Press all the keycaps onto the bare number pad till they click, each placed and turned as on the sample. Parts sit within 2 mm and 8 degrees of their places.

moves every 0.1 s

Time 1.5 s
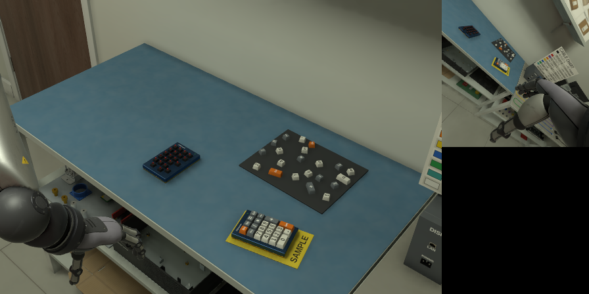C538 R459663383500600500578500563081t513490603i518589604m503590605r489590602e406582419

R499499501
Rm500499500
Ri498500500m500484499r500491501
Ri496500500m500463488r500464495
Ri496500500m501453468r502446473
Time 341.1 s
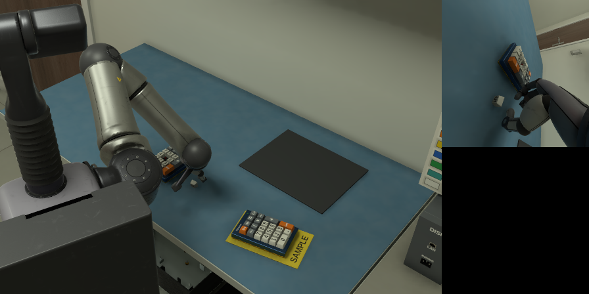C538 R488741521533592522445500583012t514522590i514557591m505536563r492534555e438646503

R497500494505479494500e501518508
R497500495505482495500
R498500496503486496500
R498499497502490497500
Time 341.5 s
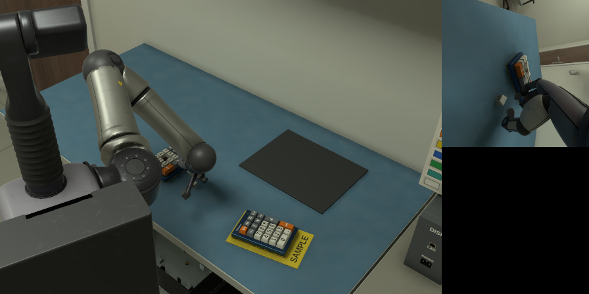C538 R487741520533588533430500571012t514522590i514557591m505536563r492534555e439651505

R498499498502494498500
hold
R499500499501498499500
hold
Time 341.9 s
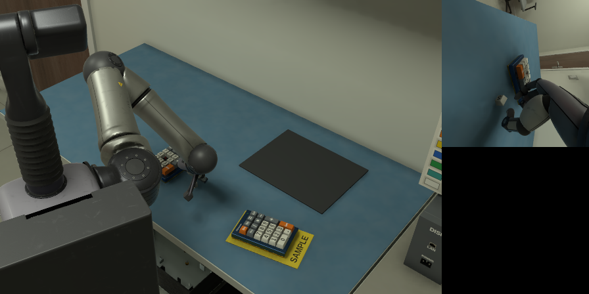C538 R487741520533587536427500568012t514522590i514557591m505536563r492534555e439653505

hold
R499499499500500500500
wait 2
R497504496500495500500
R496509494500491500500
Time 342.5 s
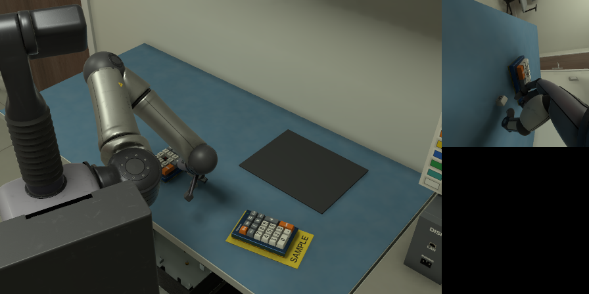C538 R487741519532587536425500566012t514522590i514557591m505536563r492534555e439653505

R496513494500491500500
R497514496
R498512498500497500500
R499509499
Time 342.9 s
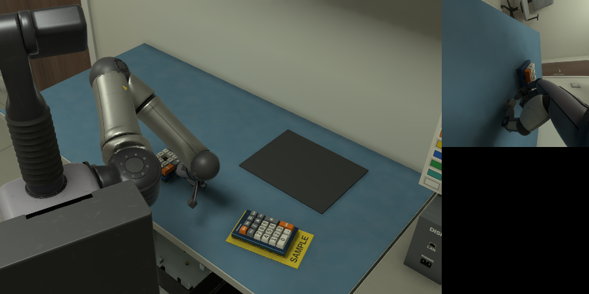C538 R486746518530588538421500561012t514522590i514557591m505536563r492534555e441657507

R499506499
hold
hold
Rt501504500i501496500
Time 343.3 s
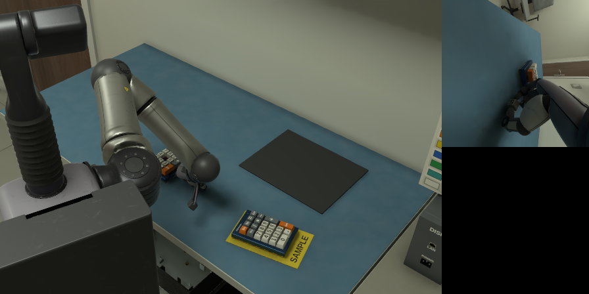C538 R486747518529588538421500561012t514522590i514557591m505536563r492534555e441659508

Ri501495500
hold
Rt500502500i500495500
Rt500502500i500495500
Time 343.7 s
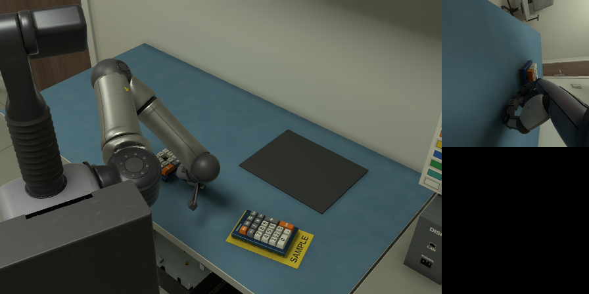C538 R486747518529588538421500561006t515525590i515552592m505536563r492534555e441659508

Rt500499500i500499499m500500499
Rm500500498r500500498
R500496500t500502499i500497499
R500493499m500500498r500500498
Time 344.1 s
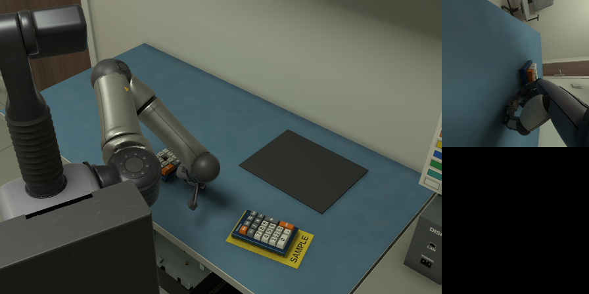C538 R486747518529588538421500561006t515525590i515551592m505536561r492534554e441659508

R500491499497500502500m500500498r500500498
R499491499493500505500m500500498
R500493500488500510500
R500495501484500513500
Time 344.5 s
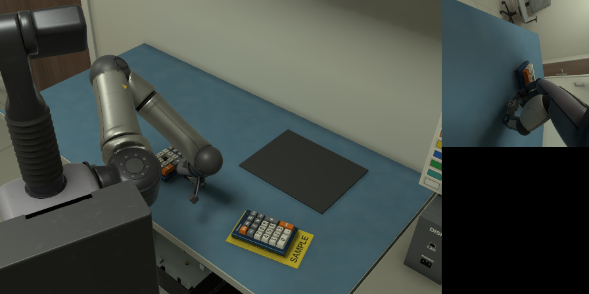C538 R486744518524592531421500561006t515525590i515551592m505536559r492534552e441656507

R501497500481500515500
R501497500480500516500
R501498500479500516500
R501498500479500516500
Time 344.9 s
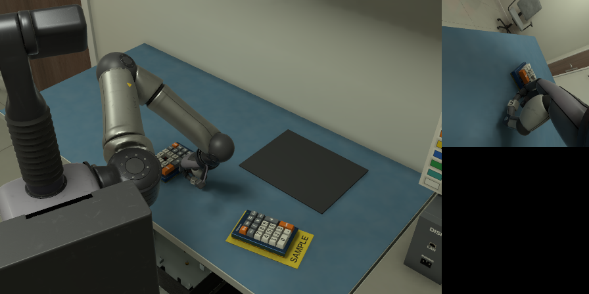C538 R485744518508599511421499561006t515525590i515551592m505536559r492534552e445655508

R501499500479500516500
R500499500479500516500
R500500500479500516500
R500500500479500516500
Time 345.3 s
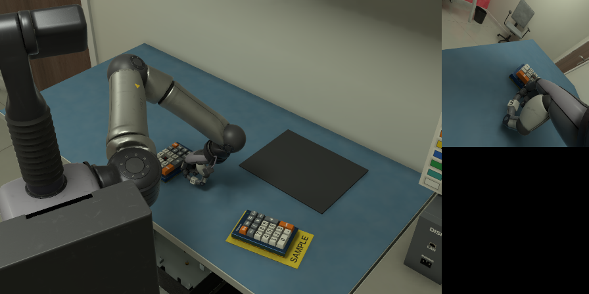C538 R485744517491599488421500561006t515525590i515551592m505536559r492534552e450656509

R501500500479500516500
R501500500479500516500
R500500500479500517500
R500501500479500517500e528515503
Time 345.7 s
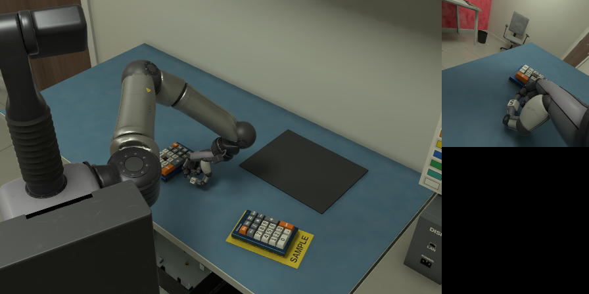C538 R485744517474590466420500561006t515525590i515551592m505536559r492534552e457661511

R500501500480500516500e532511501
R500501500480500516500e536509499
R500503500483501514500e534509498
R500505500486501511500
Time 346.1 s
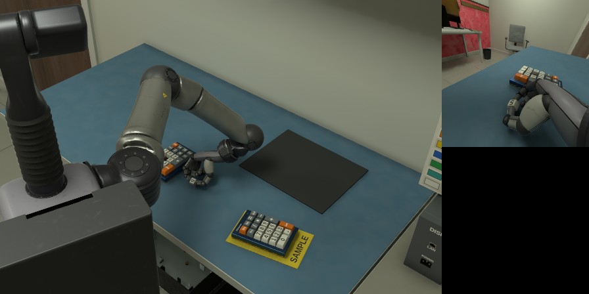C538 R484745516460576448421500561006t515525590i515551592m505536559r492534552e468664511

R500507500
R500506499496500503500
R499504499
R499502499
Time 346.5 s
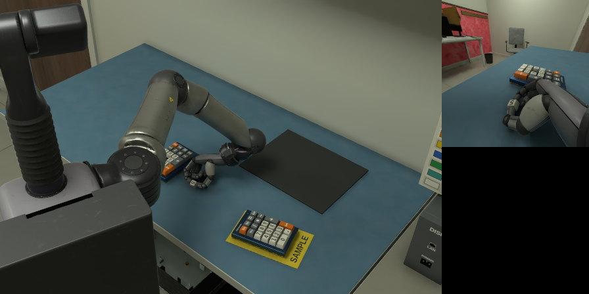C538 R484746516457571444421500561006t515525590i515551592m505536559r492534552e472667511

hold
hold
hold
Rt500501500i500499499
Rt500501500i500499500
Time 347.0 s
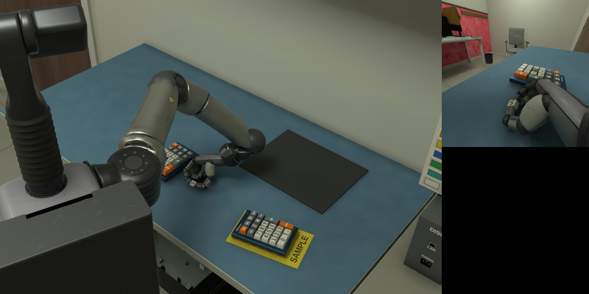C538 R484747516457571444421500561006t514525591i515551592m505536559r492534552e472668511

Rt500498500i500502500
Rt500497500i500503500
Rt500495501i500504500
Rt499493501i499509499m500500501r500500501
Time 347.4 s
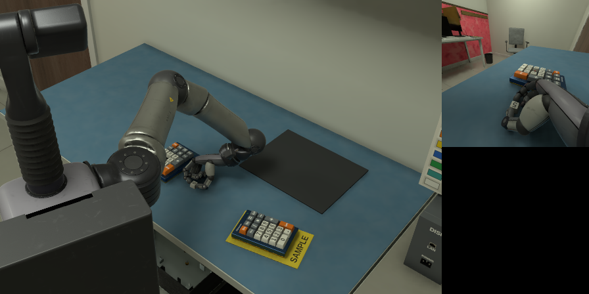C538 R484747516457571444421500561012t514521591i515554592m505536559r492534552e472668511

Rt499496500m500500502r500500502
Ri499505499m500500503
Rr500500503
Rr500500503
Rr500500503
Rm500500501
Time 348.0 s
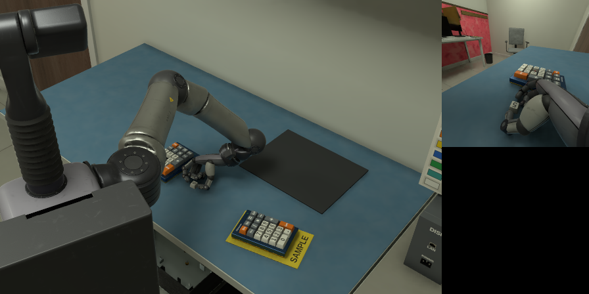C538 R484746516457571444421500561018t513518591i514561591m505536562r492533556e472668511

Rr500500502
hold
R499497499r500501501e504496499
R499491499e505490498
R500485500501500499500t501505500i501495500r500500499e501482497
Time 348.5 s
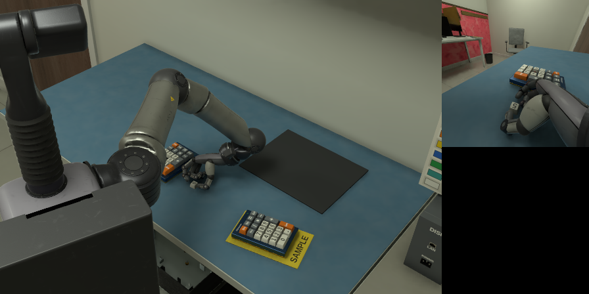C538 R484745516457571444421500561018t513518591i514561591m505536562r492534558e472666511

R501480500504500497500r500500498
R501482501508500494500i501495500
R502487503512500490500i500497500r500500499
R502492504515500487500t500501500
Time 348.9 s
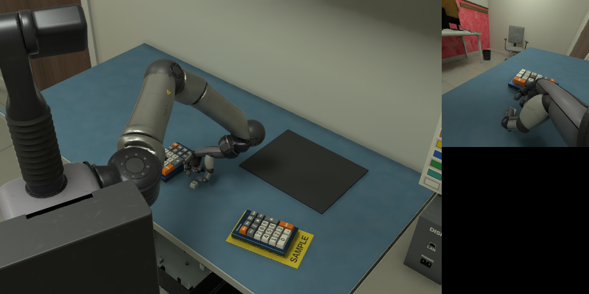C538 R485741517462578451421500561010t514523591i515555591m505536562r492534556e470660510

R503495504517500486500t500502500
R503497504518500486500t500500499i500498499m500500499r500500499
R503497503519499485500t500501500i500499500m500501500r500499500
R503498503519499485500t500501499i500498499m500500499r500500499
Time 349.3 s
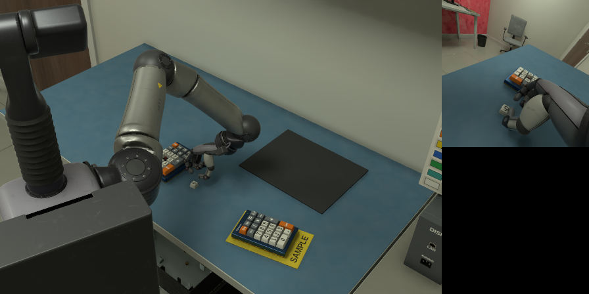C538 R486740519475591468421500561009t514524590i515554591m505536562r492534555e465653509

R503498503518500485500t500499500i500501500m500500501r500500501
R503498504518500485500t500501500
R503498504518500485500t500500501i500501501
R503498503517500486500
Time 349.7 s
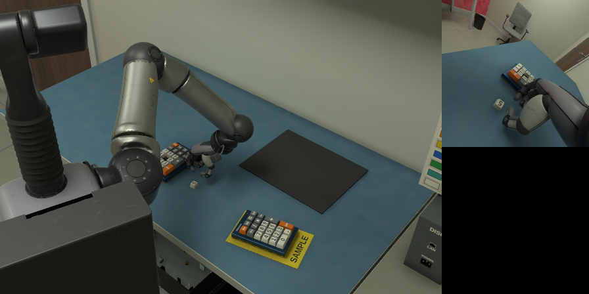C538 R488740521490599487421500561009t514524591i515555591m505536563r492534556e460648508

R502499502515500488500
R501499502511500491500r500500499
R501500501507500494500
R500500500504500497500
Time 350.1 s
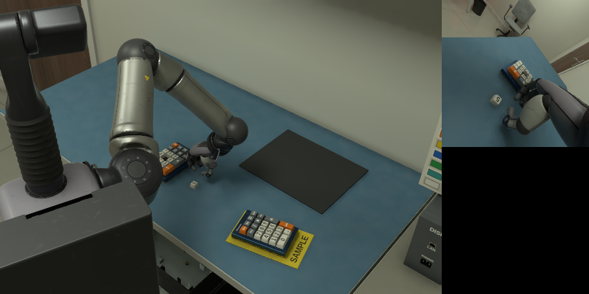C538 R489740522499600498421500561009t514524591i515555592m505536563r492534555e457645506

R500500500
hold
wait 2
R497500497501499500500
R495500494501498499500
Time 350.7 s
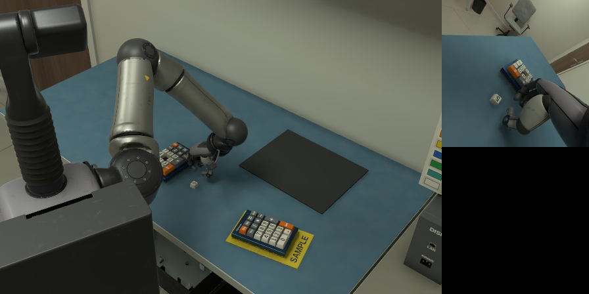C538 R489741522500600500421500561008t514524591i515555592m505536563r492534555e457645506

R492501491501497499500
R492502491500496500500
R493504492500497500500
R495505494
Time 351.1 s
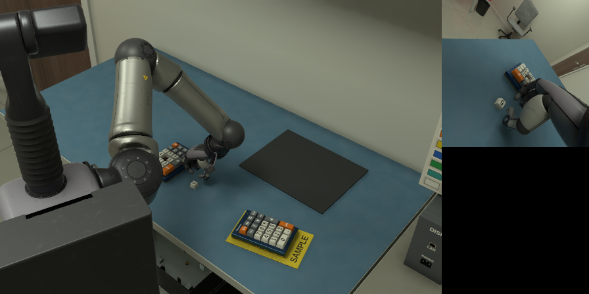C538 R487741520500600500419500558008t514524591i515555592m505536563r492534555e456645506

R497504496500499500500
hold
R499501499
hold
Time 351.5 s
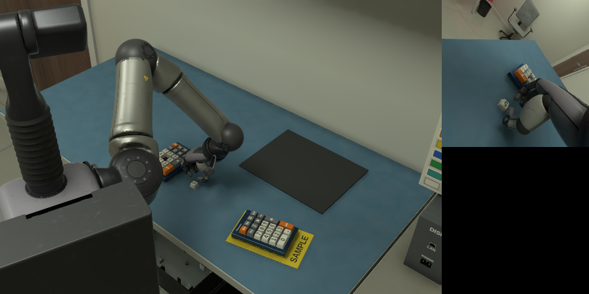C538 R486742519500600500418500557008t514524591i515555592m505536563r492534555e456646506

hold
hold
R498504497
R496509495
R496513494
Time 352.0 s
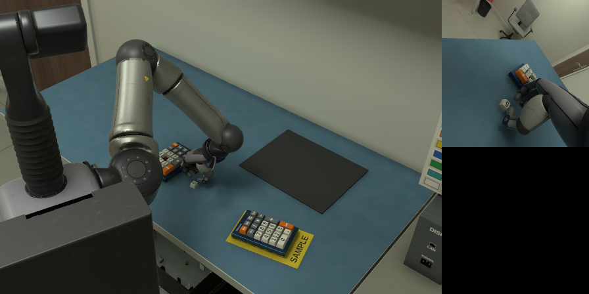C538 R486744519500600500418500557008t514524591i515555592m505536563r492534555e457646507

R497512496
R499508498
hold
hold
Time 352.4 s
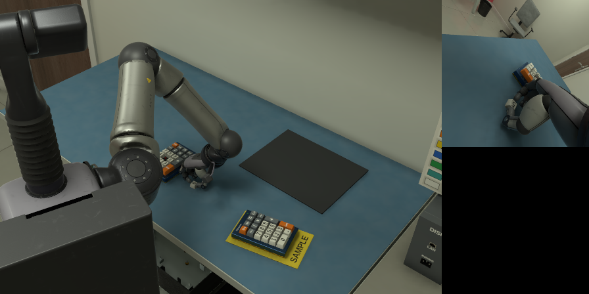C538 R485747518500600500418500557008t514524591i515555592m505536563r492534555e458648507

Rt500504499i500496500
Rt500505499i500495500
Ri500495500
Rt500498500i500499500
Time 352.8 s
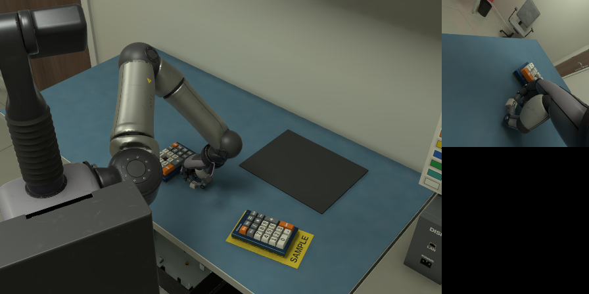C538 R486747518500600500418500557005t514527591i515552592m505536563r492534555e458648507

Rt501500499i501497498m500500498r500500499
Rr500500498
Rt500503499m500500497r500500497
R499496499m500500497
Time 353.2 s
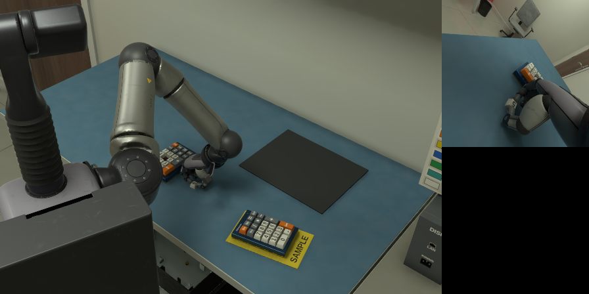C538 R486747518500600500418500557005t515526590i515551591m505536561r492534553e458648507

R499492499
R498486500500498500500m500500498r500501499
R497481501500496500500r500501499
R495478503500492500500
